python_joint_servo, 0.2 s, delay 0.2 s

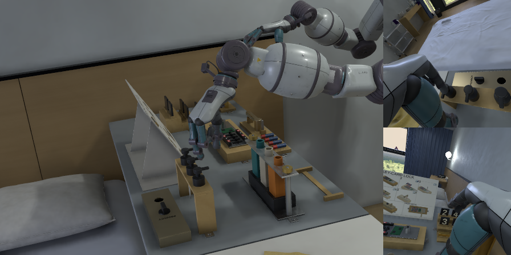R joints 22 38 -19 131 23 -61 47, 612 -135 273, 37 40 -84, 92 0 40, 119, tips 21 -14 152, 30 130 154, 6 130 154. L joints 54 35 -12 67 10 -84 46, 825 612 206, -1 -3 -100, -60 -80 3, 30, tips 21 -23 153, 22 -93 155, 9 -54 93. Torso joints 557. Camera 758 1831 737, 8 -93 -36, -99 -5 -10
right.servo_j([0.378, 0.658, -0.329, 2.291, 0.408, -1.058, 0.815])
right.gripper.move(0.119)
right.move_thumb(0.021, -0.014, 0.152)
right.move_index(0.030, 0.130, 0.154)
right.move_middle(0.006, 0.130, 0.154)
left.servo_j([0.949, 0.617, -0.205, 1.163, 0.170, -1.467, 0.802])
left.gripper.move(0.030)
left.move_thumb(0.021, -0.023, 0.153)
left.move_index(0.022, -0.093, 0.155)
left.move_middle(0.009, -0.054, 0.093)
torso.move(0.557)

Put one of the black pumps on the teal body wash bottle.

right.servo_j([0.376, 0.658, -0.328, 2.292, 0.409, -1.057, 0.815])
right.move_middle(0.006, 0.130, 0.155)
left.servo_j([1.098, 0.557, -0.239, 0.886, -0.002, -1.436, 0.992])
left.gripper.move(0.029)
left.move_index(0.022, -0.092, 0.155)
left.move_middle(0.009, -0.055, 0.092)
